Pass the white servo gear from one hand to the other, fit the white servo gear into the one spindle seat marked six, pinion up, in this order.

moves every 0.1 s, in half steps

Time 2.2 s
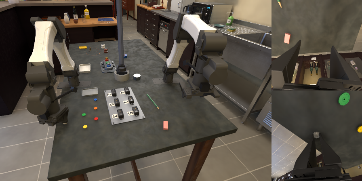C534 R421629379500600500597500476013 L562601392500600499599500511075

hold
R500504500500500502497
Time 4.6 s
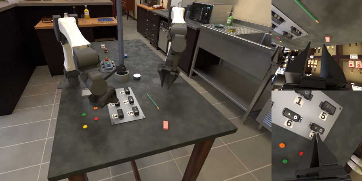C534 R481610394534592518581481444005 L534601413465580452588511454031

R612488563529516487500 L453500533469526510500
R605486568531516490500 L455500532469526510500
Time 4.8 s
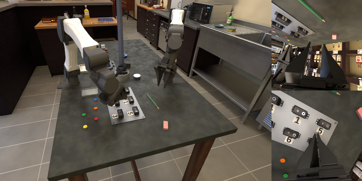C534 R491609400539589525577484439005 L529601416459574448584509446031

R604486572532514492500 L453500531469528510500
R598484579534512495500 L453498531471528511500
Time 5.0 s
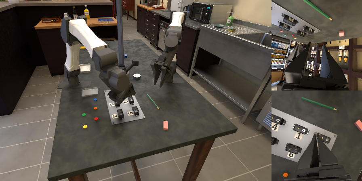C534 R500607407542585532574489434005 L525601419451568445578506438031

R594482580534512495500 L455496532472526509500
R578484571529510496500 L464496525476520507500
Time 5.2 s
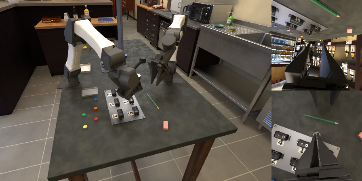C534 R508606414544580540572495431005 L521601422445562444573503432031

R559486553523508498500 L474498517483514505500
R535492531 L486500509489508502500
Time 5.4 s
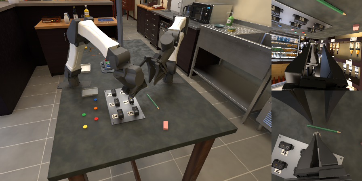C534 R513604419545578544570499429005 L519601424442558443571501429031

R518496514506502499500
hold
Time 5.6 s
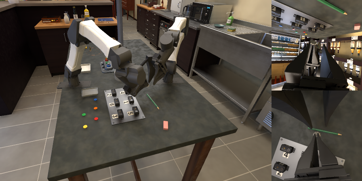C534 R514604420545577545570500429005 L519601424442558443570501429031

hold
L491498496495500503500
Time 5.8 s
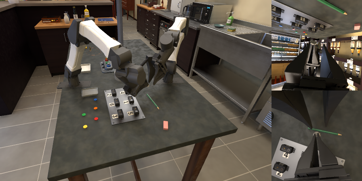C534 R514604420545577545570500429005 L518601424441558443570500429031

L481500494492500509500
L474504489492498509500
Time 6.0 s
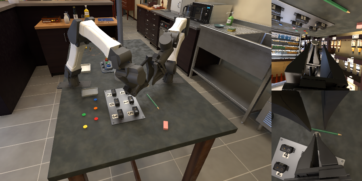C534 R514604420545577545570500429005 L516601424440555442570501428031

L473508484493498507500
L480506488
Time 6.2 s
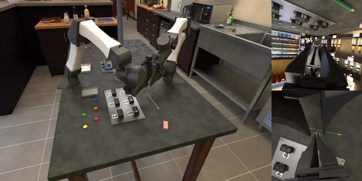C534 R514604420545577545570500429005 L514602423439552440570500429031

hold
L496500497
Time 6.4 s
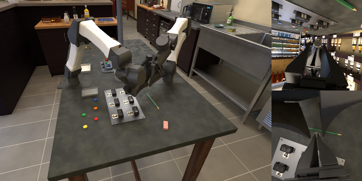C534 R514604420545577545570500429005 L513602422439552440570500429031

hold
L498500498500500502469
hold
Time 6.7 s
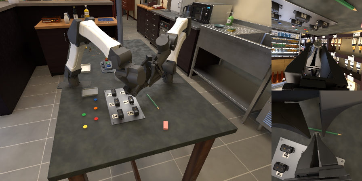C534 R514604420545577545570500429005 L513603422439552440570500429022

hold
hold
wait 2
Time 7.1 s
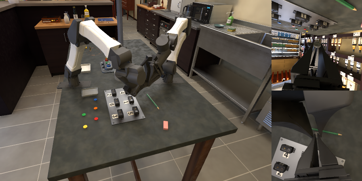C534 R514604420545577545570500429005 L513603422439552440570500429017

R502500498500500498510
R502500498500500498504
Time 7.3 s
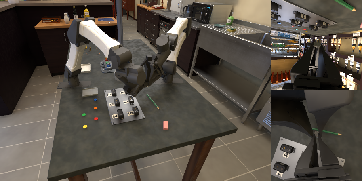C534 R514604419545577545570501429009 L514603422440553440571500429017

R498492491
R485478481498500498500
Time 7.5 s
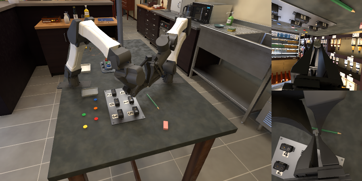C534 R513604418545577544570500429007 L514603422440553440571500429017

R460476464490494498500
R434482444478488498500
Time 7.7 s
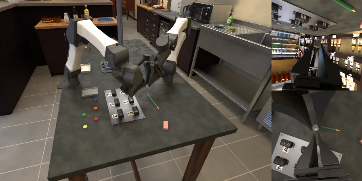C534 R509602415545579543571498430007 L514603422440553440571500429017

R416492432468484498500
R406498430464480499500
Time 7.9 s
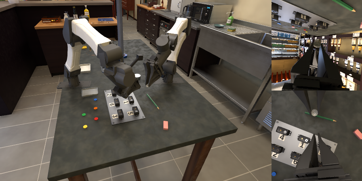C534 R501601408543583536575489435007 L514603422440552440571500429017

R400500431463478501500 L495508497502500500500
R395500432465478503500 L491528492509500496500
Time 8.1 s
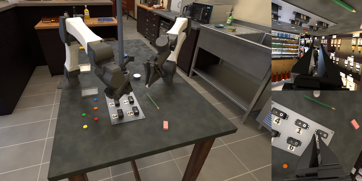C534 R492601401541587529579482442007 L513604422440553441570501429017

R392500438466478505500 L490548490516500493500
R389500443468476508500 L488560489520498492500
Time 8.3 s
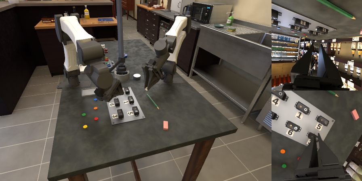C534 R482601395538590522583477449007 L512609421441558444570503429017

R387500451471476511500 L488566489520498492500
R382500456473474511500 L487568491520498490500
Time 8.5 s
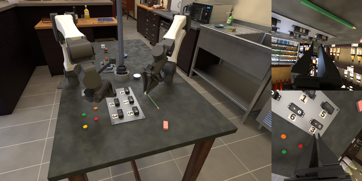C534 R472602391533593516588476458007 L511615420443564448571505430017

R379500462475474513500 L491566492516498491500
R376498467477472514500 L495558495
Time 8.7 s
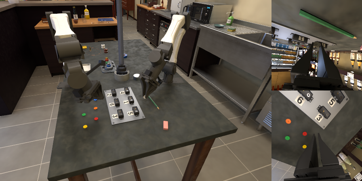C534 R461602387529595511592476468007 L510621420445568451571507430017

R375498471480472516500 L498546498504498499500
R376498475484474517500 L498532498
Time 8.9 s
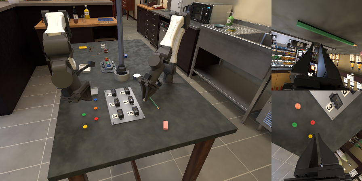C534 R450602384523597507595479478007 L510625419446569451572507430017

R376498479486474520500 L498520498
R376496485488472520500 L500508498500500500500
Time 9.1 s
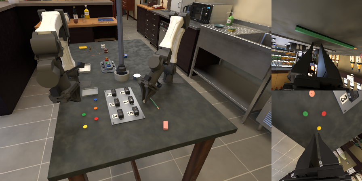C534 R438602382516599504598484486007 L510627419446568451572507431017

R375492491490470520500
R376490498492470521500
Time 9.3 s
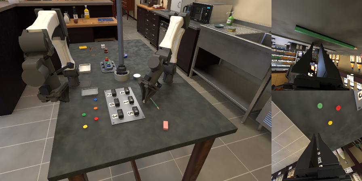C534 R427601381510600502599490496007 L510627419446568451572507431017

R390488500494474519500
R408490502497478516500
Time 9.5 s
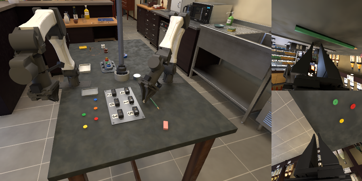C534 R417600381503600501600496504007 L510627419446568451572507431017

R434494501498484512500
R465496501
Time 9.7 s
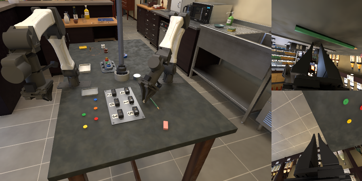C534 R412600381500600500600500509007 L510627419446568451572507431017

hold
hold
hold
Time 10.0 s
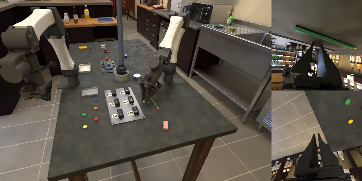C534 R410599382501600501583499555007 L510627419446568451572507431017

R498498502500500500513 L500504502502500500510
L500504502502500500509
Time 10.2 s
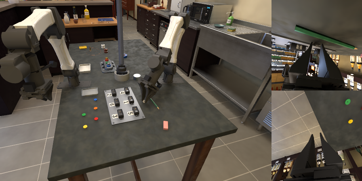C534 R411600381499600500596501472020 L510627419446568451572507431027

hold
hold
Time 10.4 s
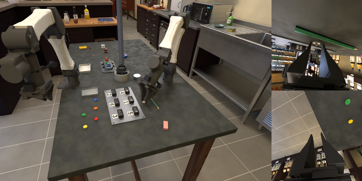C534 R411600381500600500598500517020 L510627419446569451572507431026

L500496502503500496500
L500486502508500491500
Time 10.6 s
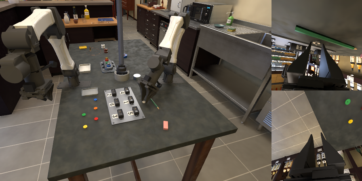C534 R411600381500600500599500511020 L510626419447570452572507431026

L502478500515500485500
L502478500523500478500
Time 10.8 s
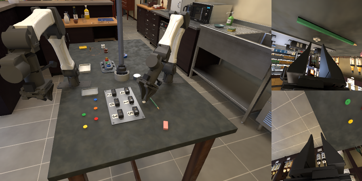C534 R411600381500600500599500510020 L510624419450575456572507431026

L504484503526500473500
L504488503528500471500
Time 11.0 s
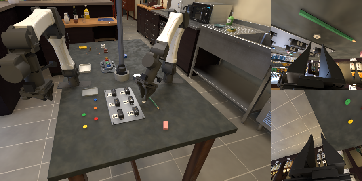C534 R411600381500600500600500510020 L510623419457582463572507431026

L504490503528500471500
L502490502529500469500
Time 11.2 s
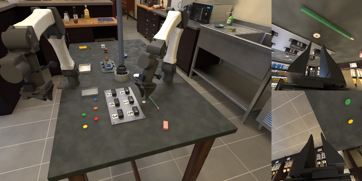C534 R411600381500600500600500510020 L510622419465589470573506432026

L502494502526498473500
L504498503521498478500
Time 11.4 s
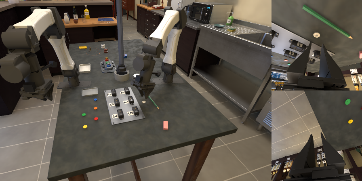C534 R411600381500600500599500510020 L510621419473594477574505432026

L504502503515498485500
hold
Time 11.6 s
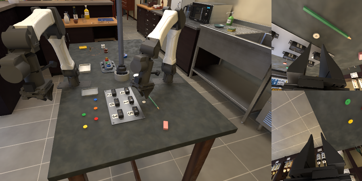C534 R411600381500600500600500510020 L510621419477595482574505433026

hold
hold
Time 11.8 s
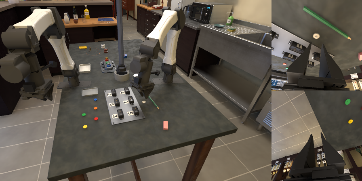C534 R411600381500600500600500510020 L510621419477596482574505433026

L498522502502500498488
L494542501504500499500
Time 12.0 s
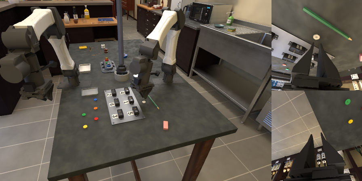C534 R411600381500600500600500510020 L510624419477596483574505433014

L496546501
L498532502
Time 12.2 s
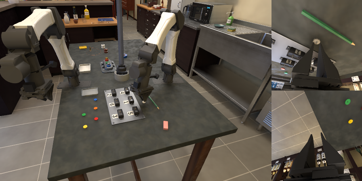C534 R411600381500600500600500510020 L510628419478596484574506433014

L498518502
hold
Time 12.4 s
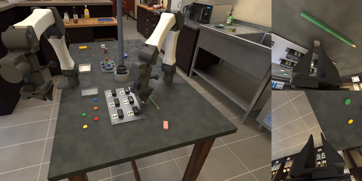C534 R411600381500600500600500510020 L510628420478596484574506433014

hold
L498504502
hold
L498502502
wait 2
L498500502502498500486
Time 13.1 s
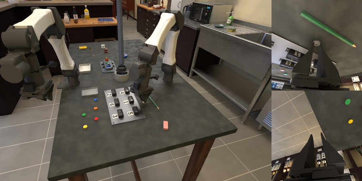C534 R411600381500600500600500509020 L510628420478596483574505433014

L498498502
hold
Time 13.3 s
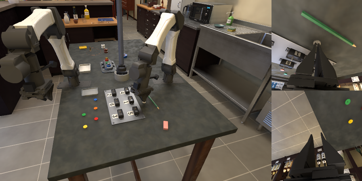C534 R411600381500600500600500509020 L510628420478596484574506433005

hold
hold
L498484502
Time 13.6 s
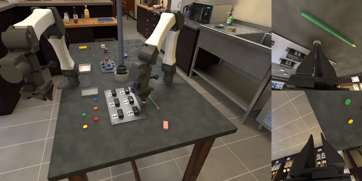C534 R411600381500600500600500509020 L510628420478596484574506433004

L498464502
L494442501
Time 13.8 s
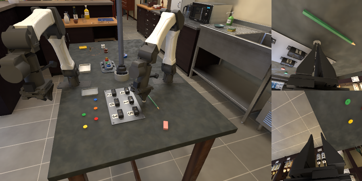C534 R411600381500600500600500509020 L509625419478596484574506433004

L484432501
L460448496
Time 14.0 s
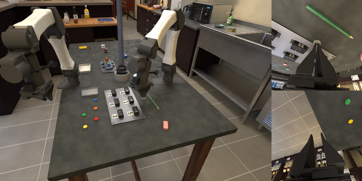C534 R411600381500600500600500509020 L508619419478596484574506433004

L439472490
L424490485500500500500
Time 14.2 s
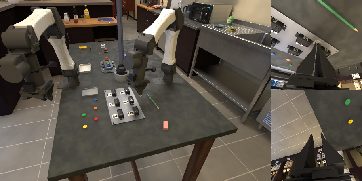C534 R411600381500600500600500509020 L503616418477596484574506433004

L418496482
L416500483
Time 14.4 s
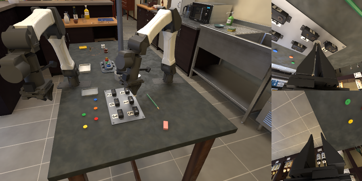C534 R411600381500600500600500509020 L495615417477596484574506433004

L417502485
L419502488
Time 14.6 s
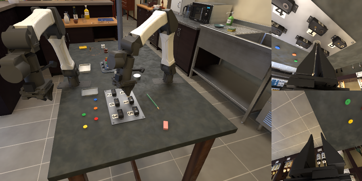C534 R411600381500600500600500509020 L487616415477596484574506433004

L423502489
L442506496
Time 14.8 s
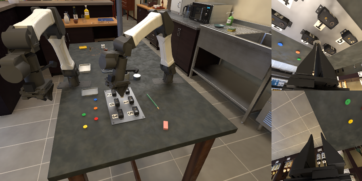C534 R411600381500600500600500509020 L479616414477596484574506433004

L461510502
L481510504
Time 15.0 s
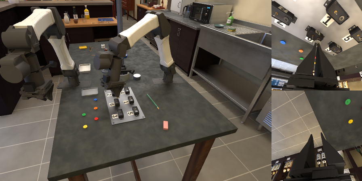C534 R411600381500600500600500509020 L475616414477596484574506433004

hold
hold
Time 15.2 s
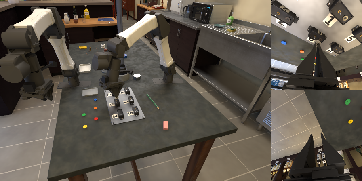C534 R411600381500600500600500509020 L474617414477596484574507433004

hold
L500502502
L497504504500498498500
